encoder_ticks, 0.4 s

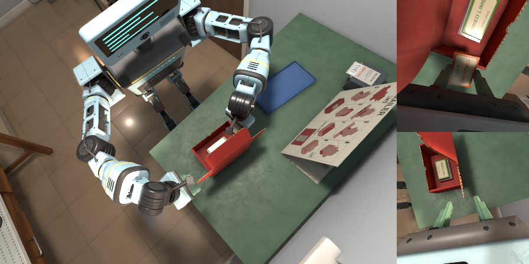R joints 131 26 -84 53 115 -92 -60, 653 -172 212, -1 43 -90, 100 1 0, 50. L joints 130 27 -93 86 99 -92 -22, 559 128 116, 0 0 -100, -99 -16 0, 51. Torso joints 367. Base. Camera 797 -93 966, -36 7 -93, 58 80 -16
3540,2345,1089,2648,3352,997,1366,50,3525,2355,989,3031,3173,1000,1802,51,367,0,0,2048

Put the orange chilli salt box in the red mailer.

3540,2346,1089,2649,3352,997,1366,50,3510,2188,980,2914,3170,1027,1758,47,367,0,0,2048
